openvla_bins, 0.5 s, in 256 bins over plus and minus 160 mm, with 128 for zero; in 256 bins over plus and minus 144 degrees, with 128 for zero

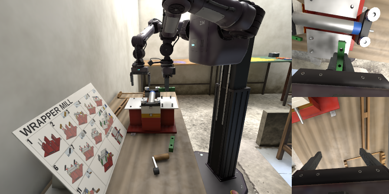R -37 -90 1107, 4 94 33, -97 -5 25, 110. L 116 -49 876, 5 94 34, 1 -34 94, 17. Base. Camera 440, -4 -94 -34

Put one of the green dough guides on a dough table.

128 128 127 128 128 128 255 128 140 143 128 130 129 17 128 128 128
